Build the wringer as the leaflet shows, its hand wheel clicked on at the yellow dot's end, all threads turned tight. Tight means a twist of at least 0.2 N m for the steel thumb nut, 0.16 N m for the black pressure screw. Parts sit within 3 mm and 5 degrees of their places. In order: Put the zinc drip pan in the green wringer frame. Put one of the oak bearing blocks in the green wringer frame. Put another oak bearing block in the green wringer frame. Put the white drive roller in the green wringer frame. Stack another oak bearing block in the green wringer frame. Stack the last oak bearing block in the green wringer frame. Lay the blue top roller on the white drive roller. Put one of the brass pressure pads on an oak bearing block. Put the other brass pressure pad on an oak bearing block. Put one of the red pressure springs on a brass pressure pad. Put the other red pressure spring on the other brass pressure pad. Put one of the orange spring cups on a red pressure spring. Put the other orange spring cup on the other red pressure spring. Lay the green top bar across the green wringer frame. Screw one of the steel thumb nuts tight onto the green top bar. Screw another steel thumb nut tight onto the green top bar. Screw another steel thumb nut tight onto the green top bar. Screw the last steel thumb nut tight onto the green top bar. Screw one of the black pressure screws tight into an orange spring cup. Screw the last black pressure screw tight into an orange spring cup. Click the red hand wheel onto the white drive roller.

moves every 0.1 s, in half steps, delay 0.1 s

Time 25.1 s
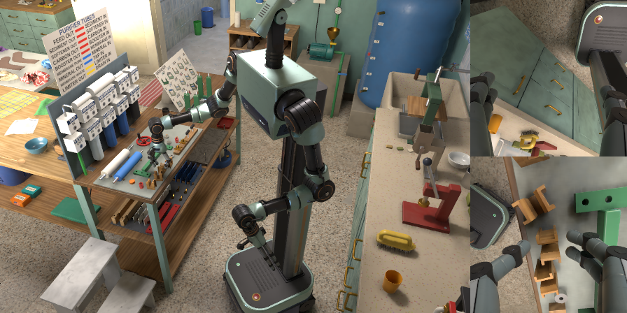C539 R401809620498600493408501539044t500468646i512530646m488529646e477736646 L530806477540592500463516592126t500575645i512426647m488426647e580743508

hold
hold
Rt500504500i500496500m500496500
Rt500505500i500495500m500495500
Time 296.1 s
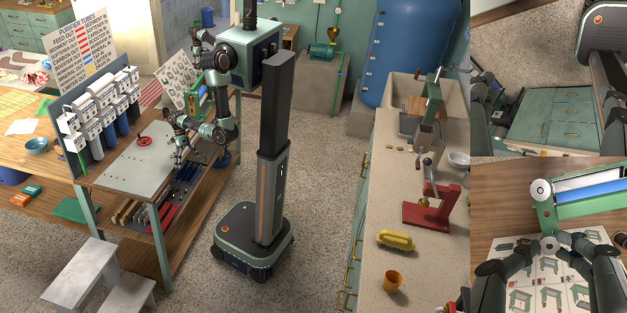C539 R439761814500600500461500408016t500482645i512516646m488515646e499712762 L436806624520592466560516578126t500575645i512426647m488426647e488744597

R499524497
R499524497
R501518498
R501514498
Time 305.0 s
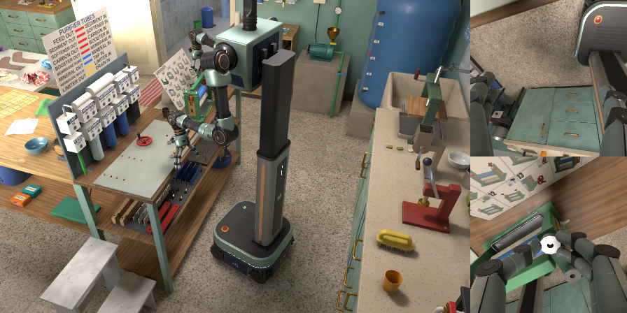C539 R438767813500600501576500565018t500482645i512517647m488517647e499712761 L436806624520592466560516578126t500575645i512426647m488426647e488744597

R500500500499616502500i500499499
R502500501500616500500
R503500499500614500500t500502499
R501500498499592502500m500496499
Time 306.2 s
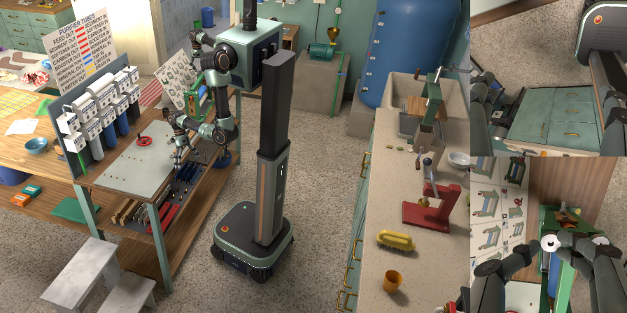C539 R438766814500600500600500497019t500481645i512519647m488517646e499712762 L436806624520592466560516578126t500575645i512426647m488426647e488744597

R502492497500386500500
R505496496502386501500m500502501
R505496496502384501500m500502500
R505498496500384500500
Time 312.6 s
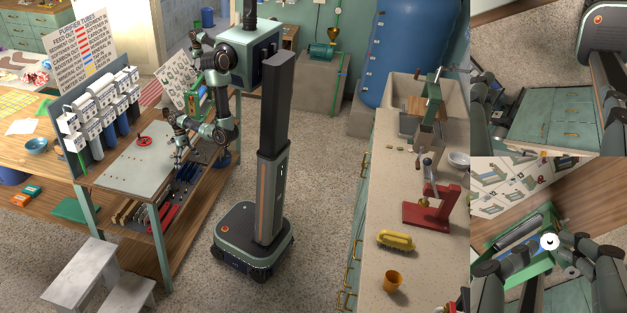C539 R438765813500600500561500579023t500479646i512520646m488519647e499713761 L436806624520592466560516578126t500575645i512426647m488426647e488744597

R504498498500384500500
R504498498500388500500
R504498498500386500500
R506498499500384500500
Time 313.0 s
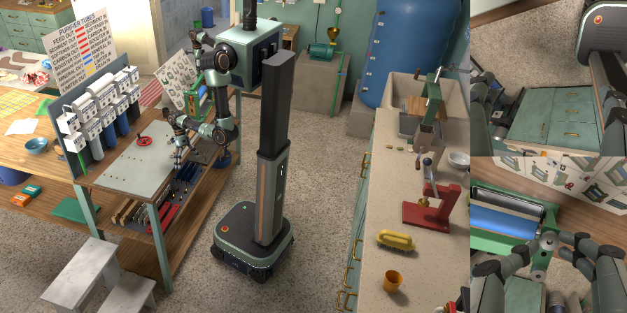C539 R438765813500600500481500598023t500479646i512520646m488520647e499713762 L436806624520592466560516578126t500575645i512426647m488426647e488744597

R504498501502386501500
R504498501502386501500t500502500i500499501m500498500
R503498499501386498500t500502499i500499500
R503498499501386498500t500511496i500493498m500491497
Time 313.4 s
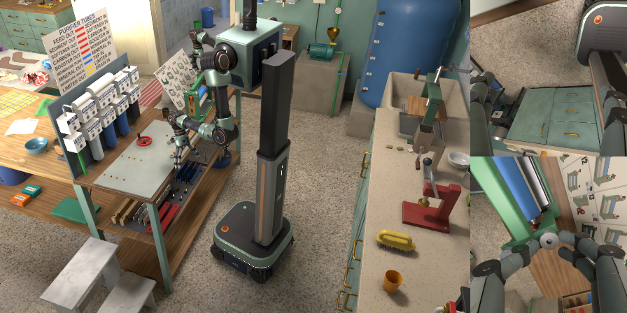C539 R439765814499600500413499550022t500480646i512520647m488519647e500713762 L436806624520592466560516578126t500575645i512426647m488426647e488744597

R501496498500386500500t500504499i500497499m500496499
R503498499500384500500t500512496i500490497m500490497
R502498501500388500500t500499501i500500501m500500501
R502498501500384500500t500506498i500494499m500495499
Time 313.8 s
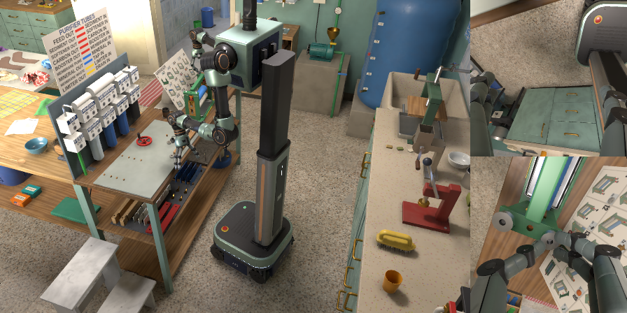C539 R439765814500600500406500467006t500489643i512513645m488511645e500713762 L436806624520592466560516578126t500575645i512426647m488426647e488744597

R500496500502386501500t500493503i500504502m500506502
R500498500502384501500
R500500500500386500500
R501502498501386498500
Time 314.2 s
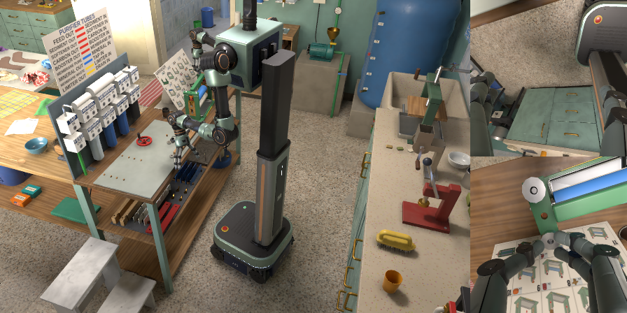C539 R439765814499600500462500407013t500485645i512515646m488515646e500712762 L436806624520592466560516578126t500575645i512426647m488426647e488744597

R501504498503386499500m500501500
R499506497502384501500t500499500
R499506497500408500500
R501506498500490500500
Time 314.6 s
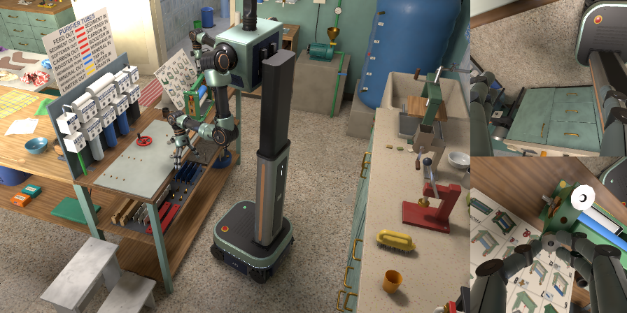C539 R438767814499600500544501410016t500483645i512517647m488516646e499712762 L436806624520592466560516578126t500575645i512426647m488426647e488744597

R504502501500572500500i500499500
R504502501500608500500
R503502499500616500500
R503502499499620502500
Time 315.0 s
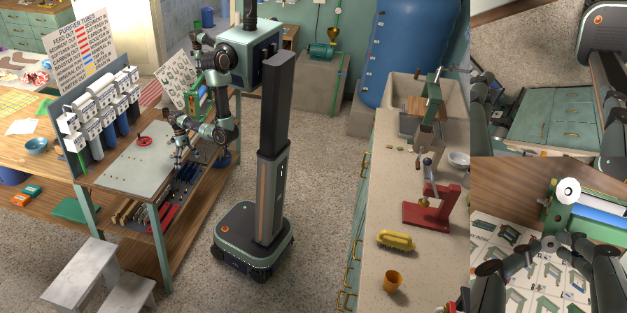C539 R439767814500600500498500400017t500482645i512516646m488517646e499712762 L436806624520592466560516578126t500575645i512426647m488426647e488744597

R504502498499618502500m500498500
R504502498500618500500
R503502499500618500500
R503502499500616500500
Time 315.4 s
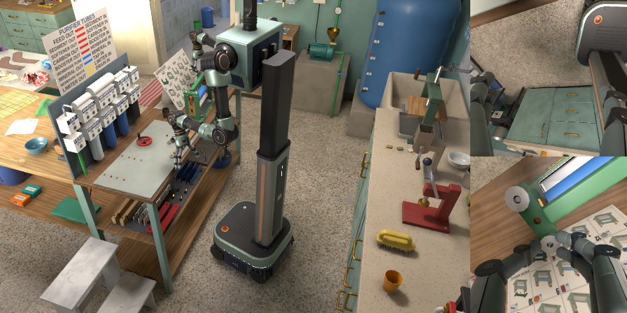C539 R439767814500600500423500436017t500482645i512516646m488517647e500712762 L436806624520592466560516578126t500575645i512426647m488426647e488744597

R504502498500618500500t500501500
R504502498500618500500
R503502499500618500500m500498500
R503502499500618500500i500500501
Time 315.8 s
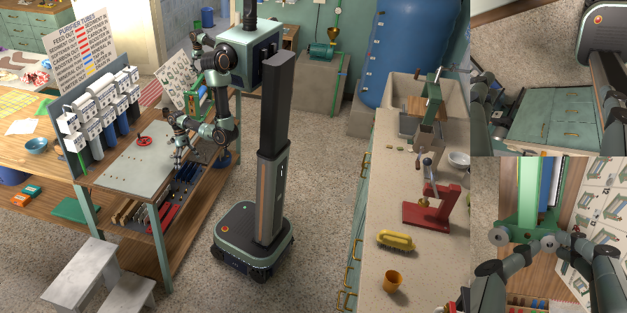C539 R439767813500600500401500517017t500482646i512516646m488517647e500713762 L436806624520592466560516578126t500575645i512426647m488426647e488744597

R502502497499616502500t500502500
R502502497499620502500
R502502497500618500500
R501502498498616499500
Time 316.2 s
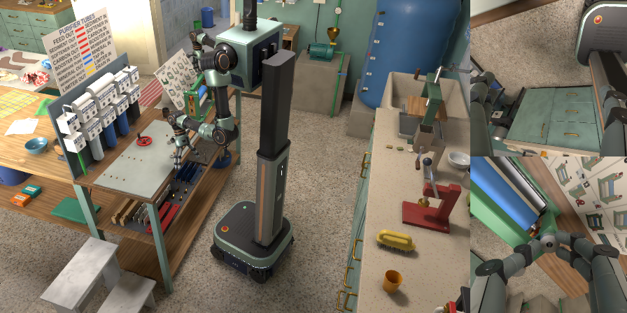C539 R439767813499600500447499585017t500482646i512516647m488516647e500713761 L436806624520592466560516578126t500575645i512426647m488426647e488744597

R501502498498620499500
R501502498500618500500i500501500
R501502498500618500500t500503499
R501502498499618502500
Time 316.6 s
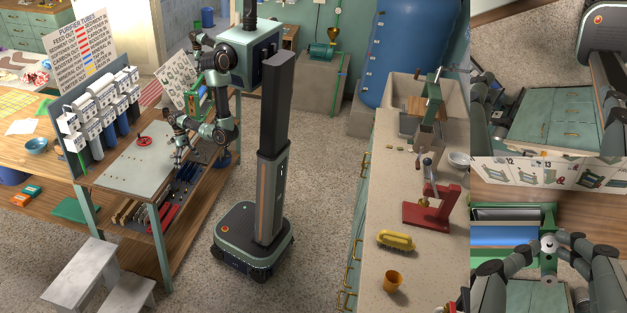C539 R438767813500600501529500596017t500482646i512516647m488516647e499712761 L436806624520592466560516578126t500575645i512426647m488426647e488744597

R500502500499618502500
R502502501500616500500
R502502501500618500500
R502502501500618500500i500500499
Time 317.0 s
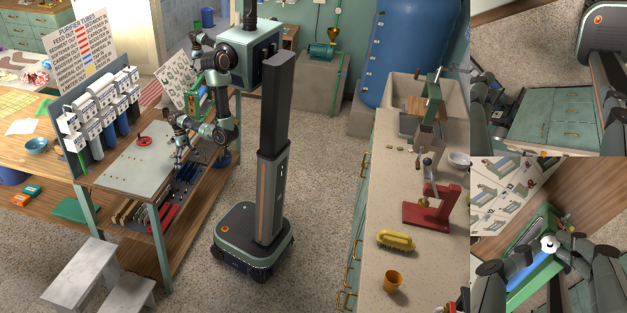C539 R438767813500600500592500540017t500483646i512517647m488517647e499712762 L436806624520592466560516578126t500575645i512426647m488426647e488744597

R502502501499616502500
R502502501499614502500m500497499
R503502499500580500500i500499500
hold
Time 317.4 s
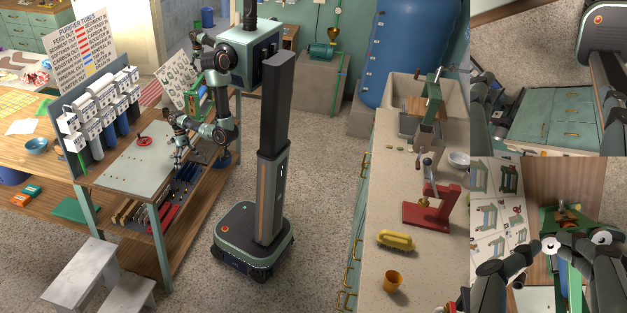C539 R438767815500600501592501461018t500483646i512517646m488519647e499712762 L436806624520592466560516578126t500575645i512426647m488426647e488744597

R497502493500508500500m500495498
Rm500494498
R499500494
Rt500501499m500493498
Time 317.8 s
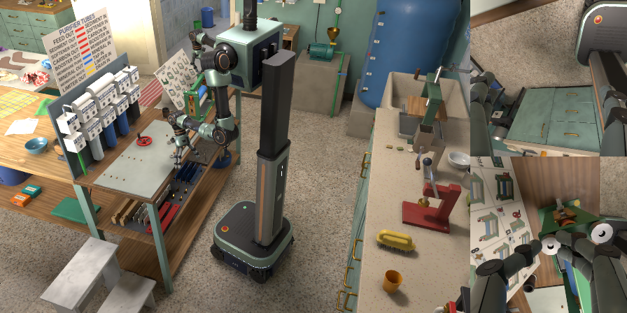C539 R438767814500600501589500455017t500483645i512517646m488519647e499711762 L436806624520592466560516578126t500575645i512426647m488426647e488744597

R499500494499498502500t500498499i500503500m500496498
R499496494500464500500t500497499i500504500m500497498
R500492493500418500500t500497500
R499488494500394500500t500497500m500498499
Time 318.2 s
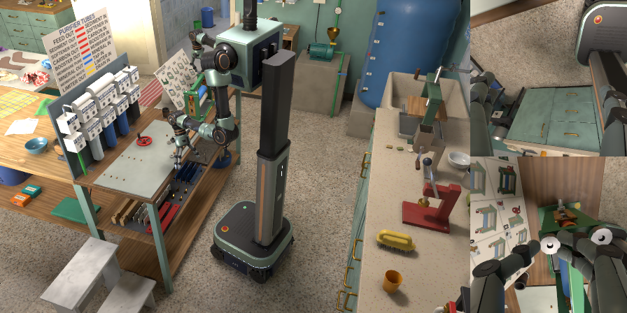C539 R438767814500600500596500473020t500481645i512519646m488517646e499712762 L436806624520592466560516578126t500575645i512426647m488426647e488744597

R502488497500386500500t500498501m500501500
R504490498500386500500t500499501m500503501
R506494499500386500500i500499500
R505498496500386500500
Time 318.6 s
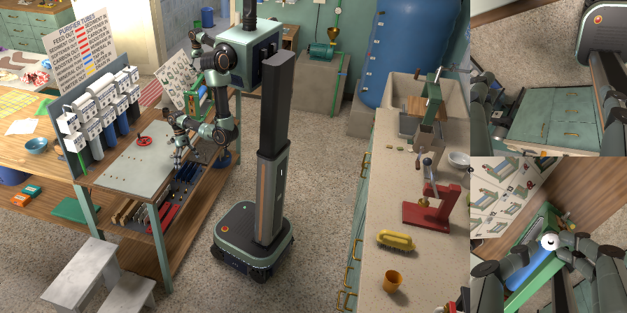C539 R438765813500600500584500554023t500479646i512520646m488518646e499712762 L436806624520592466560516578126t500575645i512426647m488426647e488744597

R505498496502384501500
R504498498502386501500
R504498498500384500500
R504498498500384500500
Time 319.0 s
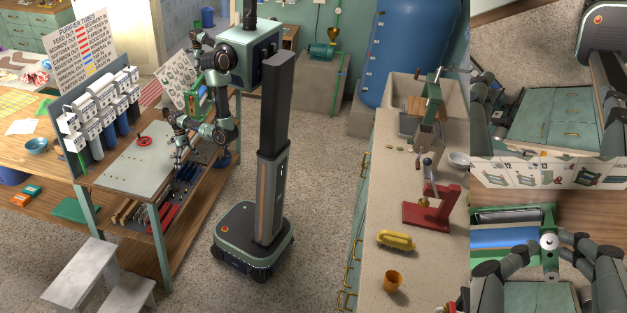C539 R438765813499600501515500599023t500479646i512519646m488519646e500713761 L436806624520592466560516578126t500575645i512426647m488426647e488744597

R506498499500384500500
R506500499501386498500
R503498499501386498500
R503498499500384500500t500504500i500497500m500497500
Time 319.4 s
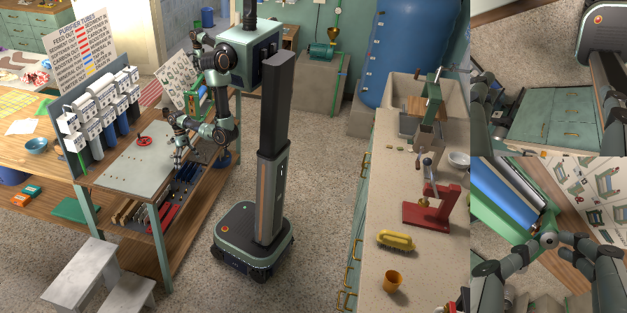C539 R439766813500600500435500576023t500479646i512519646m488519646e500713762 L436806624520592466560516578126t500575645i512426647m488426647e488744597

R503498499500386500500t500509497i500494498m500495498
R504498501500388500500t500503500i500497500m500497500
R503498499500386500500t500509496i500493498m500494498
R502498501500386500500t500498501i500501501m500501501
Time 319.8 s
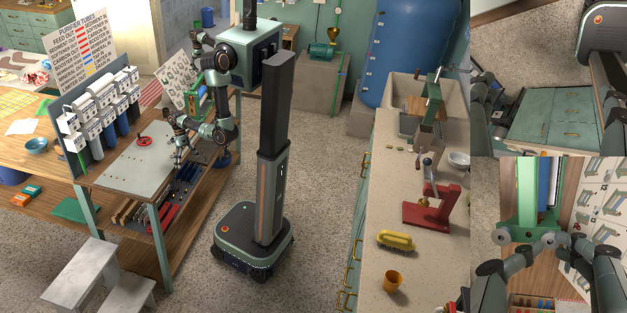C539 R439765814500600500400500501014t500484645i512515646m488516645e500713762 L436806624520592466560516578126t500575645i512426647m488426647e488744597

R500498500502384501500m500501501
R500496500502384501500
R500498500500384500500
R500498500501384498500
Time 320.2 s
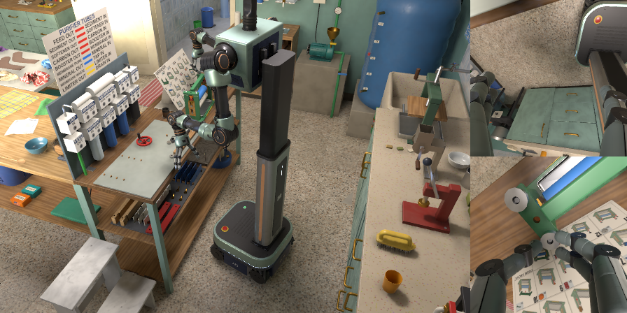C539 R439765814499600500434500425015t500483645i512516646m488516646e500713762 L436806624520592466560516578126t500575645i512426647m488426647e488744597

R501500498503388499500
R501502498500386500500
R501506498500386500500
R501508498500386500500
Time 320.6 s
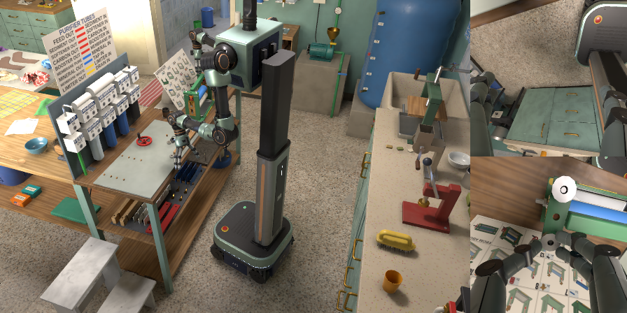C539 R438766814500600500513500401016t500483645i512516646m488516646e499712762 L436806624520592466560516578126t500575645i512426647m488426647e488744597

R502508497500436500500
R504506501500528500500
R506506502500592500500m500502501
R506506502500614500500m500502501
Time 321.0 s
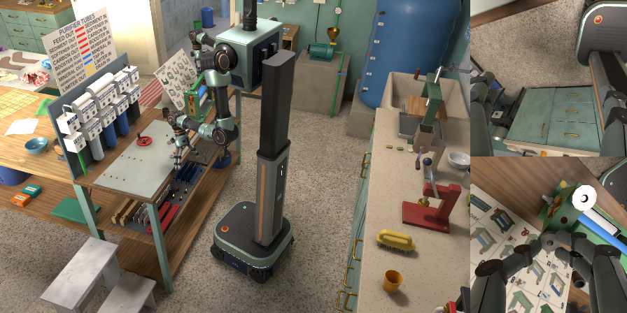C539 R438767814499600500530500405016t500483645i512516646m488516646e499712762 L436806623520592466560516578126t500575645i512426647m488426647e488743597

R504504501500616500500m500501501
R504502498500618500500i500500501
R504502498500618500500
R504502498500616500500m500499500
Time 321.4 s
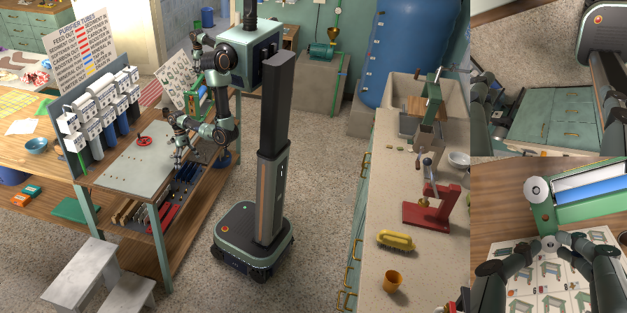C539 R439767814500600500448500414017t500483645i512516646m488518647e499712762 L436806624520592466560516578126t500575645i512426647m488426647e488744597

R504502498500618500500
R503502499500616500500m500498500
R503502499500616500500
R504502498500616500500
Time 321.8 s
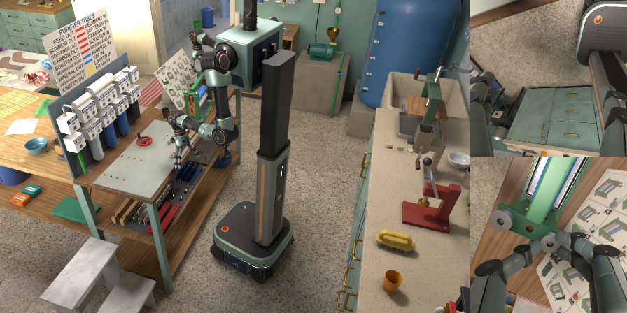C539 R439767814500600500402500482017t500482645i512516647m488517647e500713762 L436806624520592466560516578126t500575645i512426647m488426647e488744597

R504502498499618502500t500501500m500498499
R504502498499616502500
R504502498500620500500
R502502497498620499500
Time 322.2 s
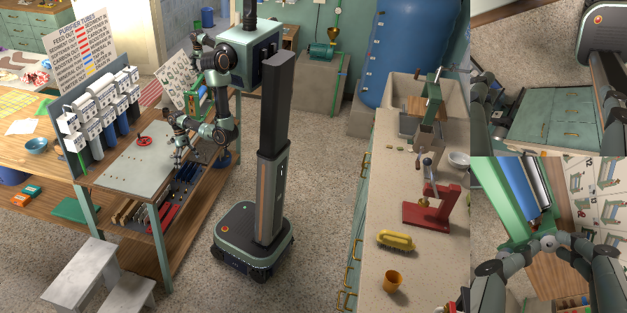C539 R439767813499600500422499562017t500482646i512516647m488516647e500713762 L436806624520592466560516578126t500575645i512426647m488426647e488744597

R501502496498618499500
R501502498500618500500
R501502498500618500500
R501502498500618500500
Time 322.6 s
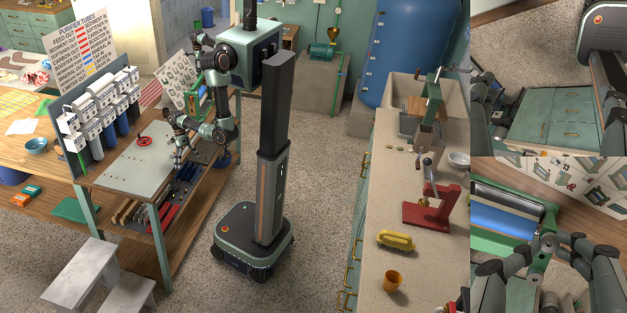C539 R439767813500600500496500600017t500482646i512516647m488516647e499713761 L436806624520592466560516578126t500575645i512426647m488426647e488744597

R501502498500618500500i500500499
R500502500500616500500t500502500
R500502500499616502500
R500502500499618502500m500499500
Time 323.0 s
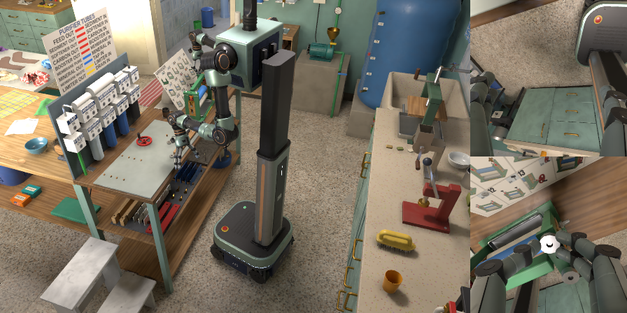C539 R438768813500600500573500569017t500482646i512517646m488516647e499712761 L436806624520592466560516578126t500575645i512426647m488426647e488744597

R502502501500618500500
R502502501500618500500i500499500
R502502501500618500500
R502502501500604500500
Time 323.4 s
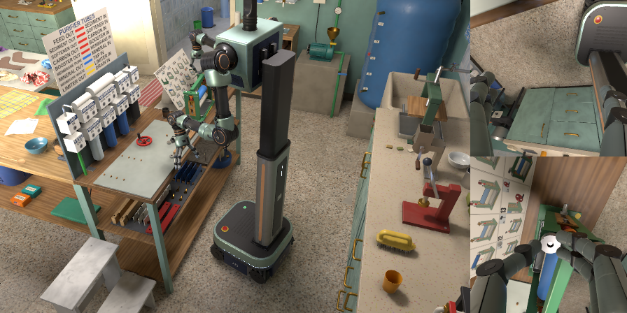C539 R438768814500600500600500491017t500483646i512517646m488517647e499712762 L436806624520592466560516578126t500575645i512426647m488426647e488744597

R503502499500562500500t500502499
Ri500498500
Rm500497499
hold
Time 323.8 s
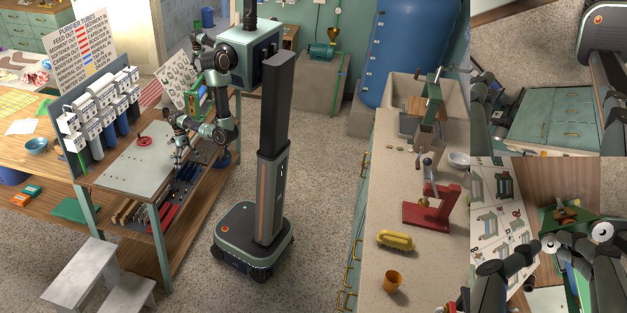C539 R438768814500600501589500455017t500483646i512517646m488517647e499712762 L436806624520592466560516578126t500575645i512426647m488426647e488744597

R501500498500490500500t500496499i500504500m500502499
R501494498500450500500t500495499i500505500m500503499
R502490497500414500500t500495499i500505500m500504499
R502490497500398500500t500497500m500504500
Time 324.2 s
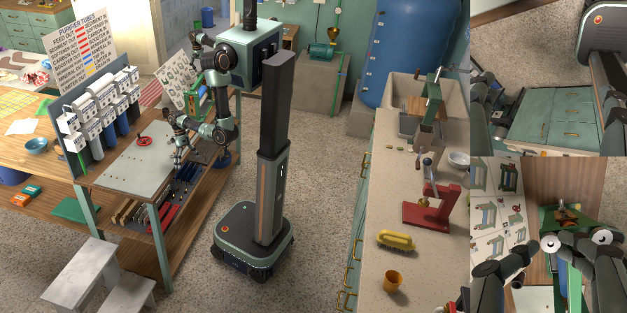C539 R438767814500600500598500478023t500479645i512520647m488519646e499712762 L436806624520592466560516578126t500575645i512426647m488426647e488744597

R504494498500396500500t500499501i500501500
R504496498500396500500m500501501
R505498496500398500500
R503498495500398500500
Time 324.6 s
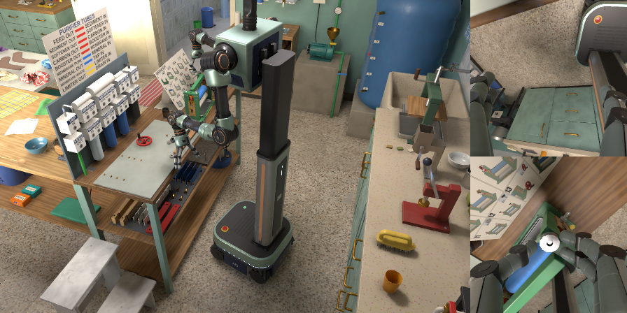C539 R438766814500600500585500552027t500477646i512522647m488522646e499712762 L436806624520592466560516578126t500575645i512426647m488426647e488744597

R502498497500398500500
R504498498500396500500
R504498498500396500500
R504498498500400500500
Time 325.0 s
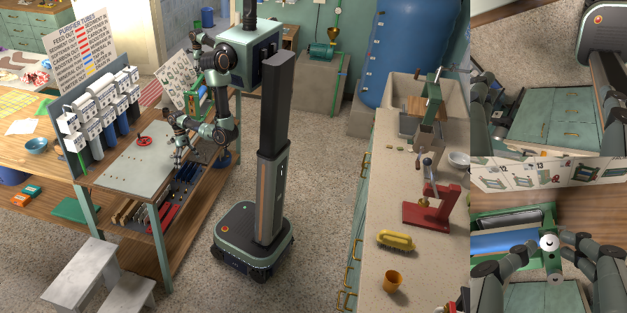C539 R438766813500600500524500597027t500477646i512522647m488522647e499713761 L436806624520592466560516578126t500575645i512426647m488426647e488744597

R504500498500410500500
R504508498500448500500
R503512499500484500500
R503510499
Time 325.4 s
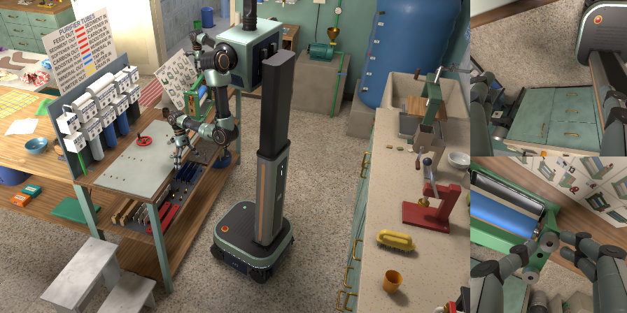C539 R439768813500600500474500596027t500477646i512522647m488522647e499713761 L436806624520592466560516578126t500575645i512426647m488426647e488744597

Rt500505500i500495500m500495500
R502500497
Rt500505500i500495500m500495500
Rt500500499i500495500m500495500
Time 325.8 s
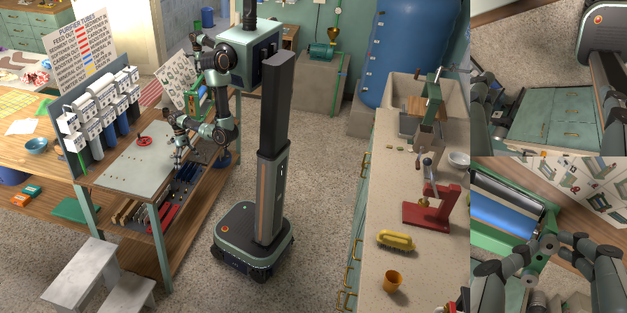C539 R439769813500600500473500596020t500481646i512519647m488518647e499713761 L436806624520592466560516578126t500575645i512426647m488426647e488744597

R503498499t500499500i500499500m500498500
Rt500510496i500492497m500493497
Rt500523490i500484493m500485493
Rt500533482i500476489m500477489
Ri500476489
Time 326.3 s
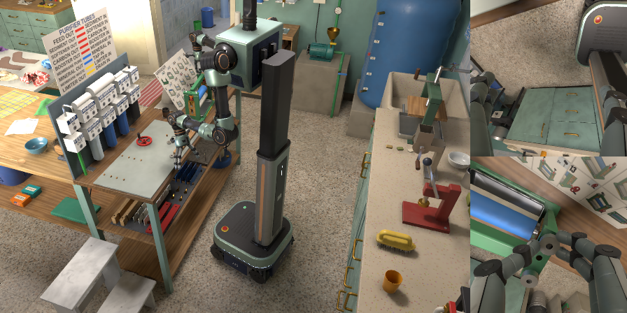C539 R439769813500600500474500596017t500482645i512517646m488515646e500713761 L436806624520592466560516578126t500575645i512426647m488426647e488744597

Rm500478490
hold
Rt500529484
hold
R503496499500504500500
R500494500499520502500
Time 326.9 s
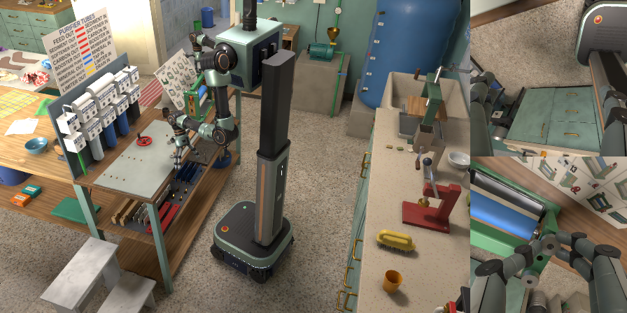C539 R439769813500600500473500596015t500484644i512516646m488515646e500713761 L436806624520592466560516578126t500575645i512426647m488426647e488744597

R500494500499534502500
R500494500502538501500
R500494500502540501500
R500494500500540500500
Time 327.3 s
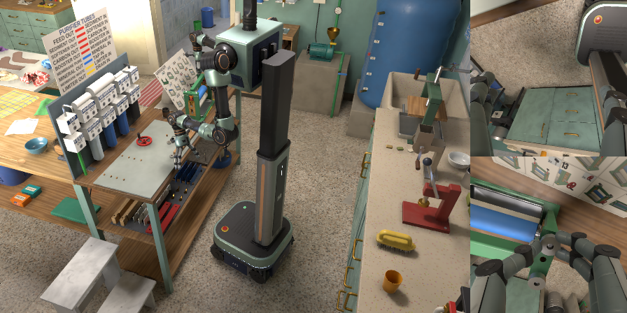C539 R439769813500600500493500600015t500484645i512516646m488515646e500713761 L436806624520592466560516578126t500575645i512426647m488426647e488744597

R500494500500540500500
R500494500500540500500
R500494500500538500500
R500494500499540502500
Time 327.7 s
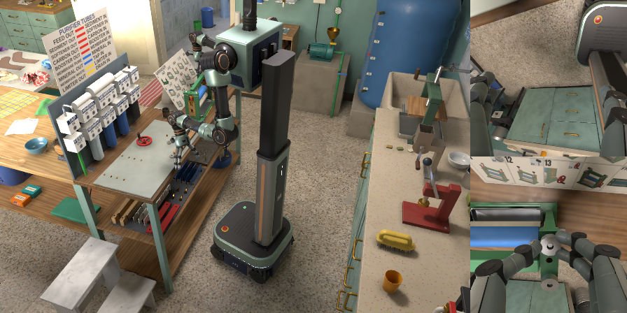C539 R438769813500600500523500597015t500484645i512516646m488515646e499713761 L436806624520592466560516578126t500575645i512426647m488426647e488744597

R500494500501540503500
R500494500502540501500
R500494500500540500500
R500494500500538500500
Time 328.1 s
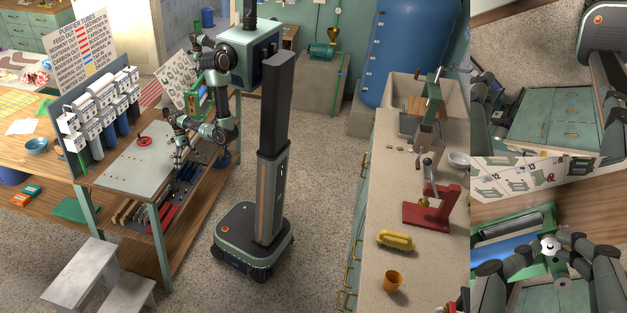C539 R438769813499600500550500586015t500484645i512516646m488515646e499713761 L436806624520592466560516578126t500575645i512426647m488426647e488744597

R502494501500540500500
R502494501500540500500
R502494501499540502500
R502494501501540503500
